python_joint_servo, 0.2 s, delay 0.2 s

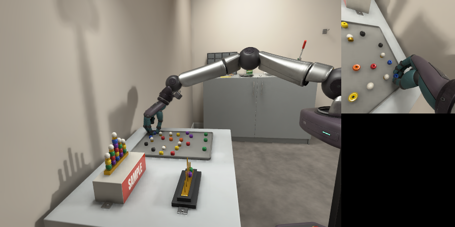R joints 46 75 54 50 -30 43 -40, 734 -217 20, 0 0 -100, 93 36 0, 9, tips 15 34 125, 24 59 126, 7 58 126, -10 40 66, -21 39 60. Torso joints 635. Base. Camera 691 768 365, -3 -96 -26, -100 5 -5
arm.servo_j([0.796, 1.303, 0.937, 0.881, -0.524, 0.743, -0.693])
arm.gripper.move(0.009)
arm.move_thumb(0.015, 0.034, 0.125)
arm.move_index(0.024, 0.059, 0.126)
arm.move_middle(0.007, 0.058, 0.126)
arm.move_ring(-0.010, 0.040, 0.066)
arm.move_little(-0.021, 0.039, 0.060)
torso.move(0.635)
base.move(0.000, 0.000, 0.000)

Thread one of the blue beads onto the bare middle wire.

arm.servo_j([0.802, 1.252, 0.944, 0.920, -0.525, 0.753, -0.655])
arm.gripper.move(0.000)
arm.move_thumb(0.016, 0.048, 0.120)
arm.move_index(0.023, 0.054, 0.124)
arm.move_middle(0.006, 0.052, 0.123)
arm.move_ring(-0.010, 0.040, 0.061)
arm.move_little(-0.020, 0.040, 0.055)
